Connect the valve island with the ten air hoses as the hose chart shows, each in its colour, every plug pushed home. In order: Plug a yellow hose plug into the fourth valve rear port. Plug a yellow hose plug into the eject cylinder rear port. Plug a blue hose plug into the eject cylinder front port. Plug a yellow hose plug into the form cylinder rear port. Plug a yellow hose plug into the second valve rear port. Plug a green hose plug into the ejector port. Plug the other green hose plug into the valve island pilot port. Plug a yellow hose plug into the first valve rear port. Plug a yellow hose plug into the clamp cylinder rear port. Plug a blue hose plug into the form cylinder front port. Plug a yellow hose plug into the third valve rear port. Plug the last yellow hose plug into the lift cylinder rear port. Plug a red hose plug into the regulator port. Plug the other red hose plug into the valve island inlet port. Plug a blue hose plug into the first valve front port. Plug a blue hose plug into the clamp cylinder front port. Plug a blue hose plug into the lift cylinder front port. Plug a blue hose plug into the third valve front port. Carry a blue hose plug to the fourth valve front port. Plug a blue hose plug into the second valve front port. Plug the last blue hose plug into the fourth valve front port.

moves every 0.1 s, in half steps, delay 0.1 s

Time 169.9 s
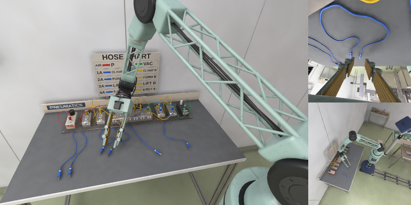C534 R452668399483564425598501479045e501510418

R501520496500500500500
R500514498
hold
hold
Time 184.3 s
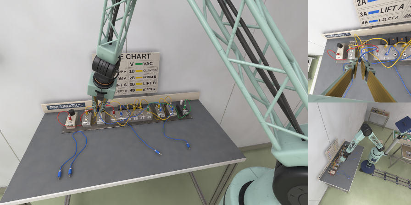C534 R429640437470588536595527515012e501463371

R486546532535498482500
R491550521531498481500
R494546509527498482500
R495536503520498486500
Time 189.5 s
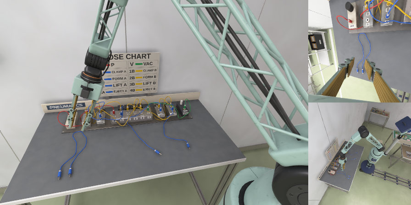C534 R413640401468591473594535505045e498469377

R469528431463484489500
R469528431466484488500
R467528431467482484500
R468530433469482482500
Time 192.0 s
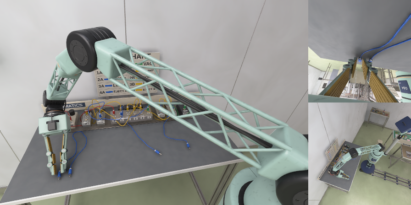C534 R400673364524564427595500532023e455540381

hold
R500500500502500500477
hold
hold
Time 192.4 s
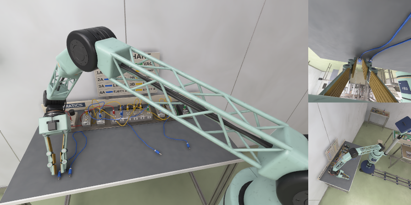C534 R400673364524564427595500531022e455540381

R500502500
hold
hold
R500484500501504506500
R500464500503508513500
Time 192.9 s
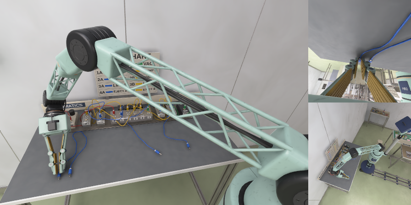C534 R400673364524565428595500532012e455540381

R503446505508512520500
R500438508512514526500
R500434516516516526500
R500434525520516527500
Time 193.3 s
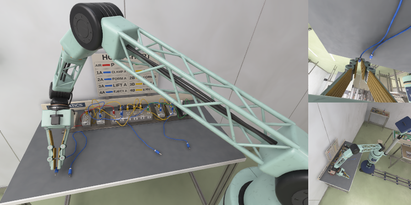C534 R400663364508570429596513524012e463520381

R502438535523516526500
R503444542523516524500
R503452550526516522500
R503460556528516519500
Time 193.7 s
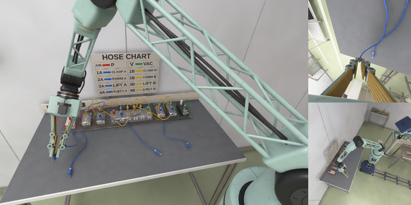C534 R400650371484579441594530514012e477494379

R504468561531514518500
R505476565534514514500
R506482569534514512500
R506484571537514511500
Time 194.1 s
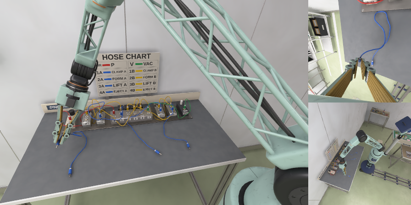C534 R401643385466585461590541511012e489478376

R505488573539512507500
R506488571540512503500
R504488571539512501500
R504490571541512499500
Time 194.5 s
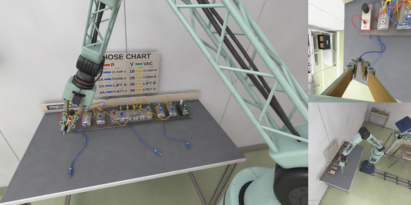C534 R402640401457589487588545515012e495469371

R506490571542510497500
R506490571542510496500
R504494571541510493500
R504500571539510491500
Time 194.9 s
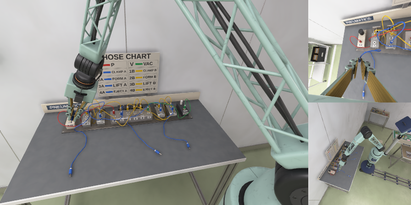C534 R404637417457589515589540521012e496465367

R504510571540510487500
R503520566539510484500
R501538556538510480500
R499546547536510478500
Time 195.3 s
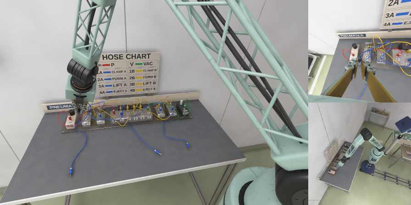C534 R405639432466585540593527524012e490469364

R497556530532508477500
R498556516530506478500
R497542505522502485500
R494528499512502491500
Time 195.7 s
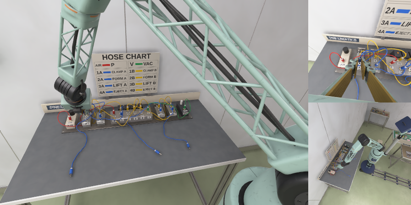C534 R406650440481579559597506523012e476482362

R497516497505502495500
R496512499
hold
R498502500500498500500
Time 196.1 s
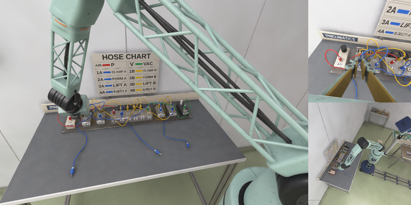C534 R406654440486576564598500522012e471488360

hold
hold
hold
R498508500
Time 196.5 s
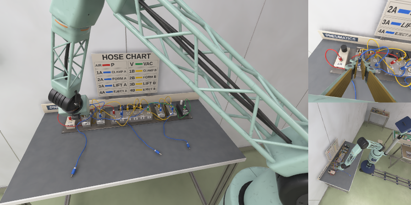C534 R406654440485575564597500523012e471488360

R498514500
R498520501
R498518500
R498512500
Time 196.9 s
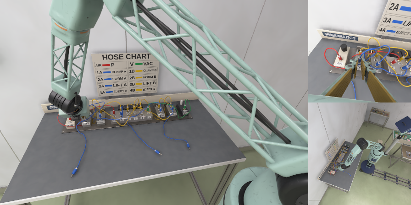C534 R405657440485576564597499523012e469490361

hold
hold
hold
R500510500
R500518500
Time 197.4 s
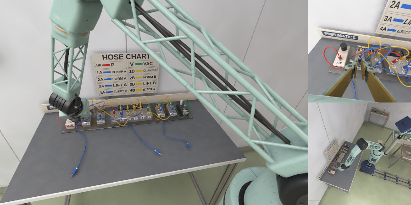C534 R405658440486575564597499523012e469491361

R498522500
R498522500
R500520500
R500512500
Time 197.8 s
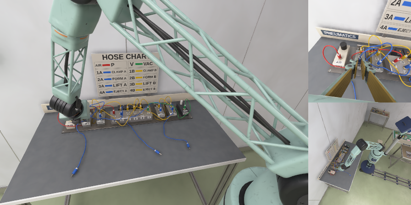C534 R405661440485575565597499522012e467493361

R500506500
R500500500
hold
R500500500
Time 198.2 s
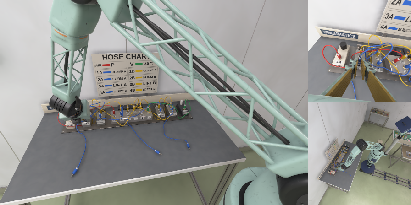C534 R405660440486576564597499522012e468493362

hold
hold
R498500500498500500514
R498500500501498502510
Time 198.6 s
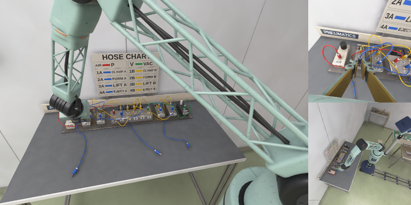C534 R405660440486576564597499522012e468493362

hold
R500500500
R503490495498500501500
R505476481495500505500
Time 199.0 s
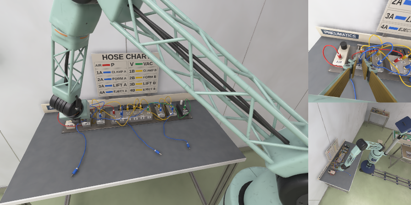C534 R405661440485576564597500523022e468493362

R505460470489500510500
R505450468480500516500
R506440475472502522500
R506432483470504524500
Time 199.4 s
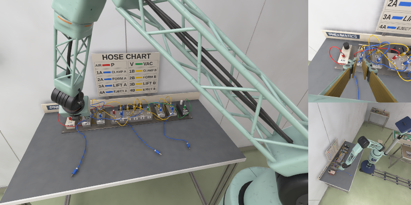C534 R406653434480579558597509523022e474483360

R503430486469504526500
R503430486469504526500
R506436475466502523500
R510454457463502518500
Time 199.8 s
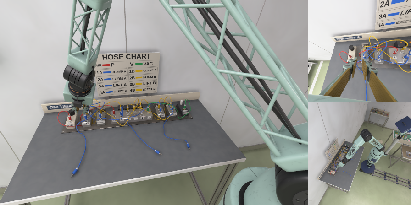C534 R407640431468584544595528516022e490467362

R511478445464500514523
R510506439463498510500
R513524437462498505500
R517532436460500503500
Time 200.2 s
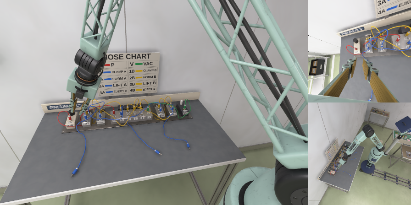C534 R409632419458588521590542504034e500460364

R516532434458500503500
R513532437459500501500
R512532439459498499500
R513532435458498496500
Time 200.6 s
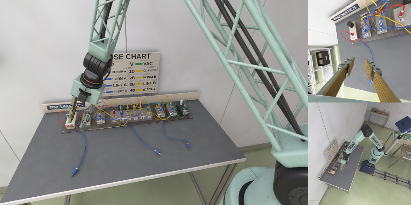C534 R412638406457590497590543491045e500463369

R513530437458498496500
R512528439458498494500
R512530441461498493500
R512530441461498493500
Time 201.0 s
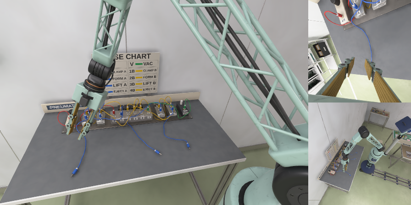C534 R415644392460587472592535480045e497470377

R511532443459498490500
R512536447460496488500
R509542453462496487500
R508550459462496487500
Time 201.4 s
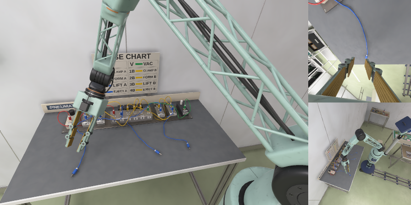C534 R418651379468580449594521473045e491482385

R505552468464496487500
R502548482472498489500
R502536490479500493500
R501522496486500497500
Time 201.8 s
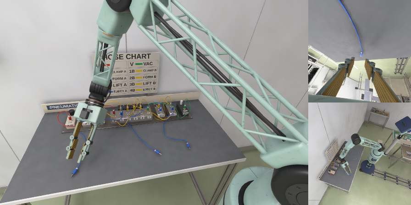C534 R419661372478568431596504473045e483501393

R500512500492500498500
R500506500
hold
hold
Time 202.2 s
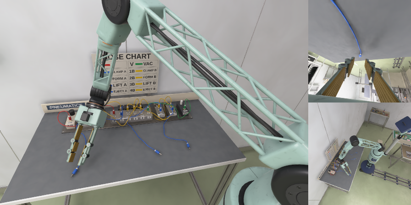C534 R419665372479564426596500473045e481508397

hold
R497512487509498498478
R493526476515496497500
R492532473515496497500
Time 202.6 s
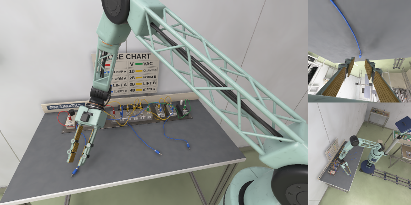C534 R419666371480566427596500473045e480507395

R495532485511496496500
R497522493
R499512498
hold
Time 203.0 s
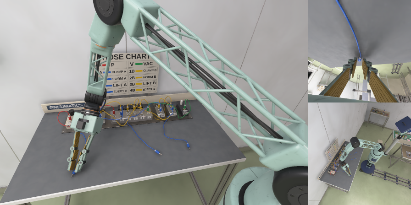C534 R418672367483571432597500476023e476508391

R500502500
hold
R500500500500500500477
hold
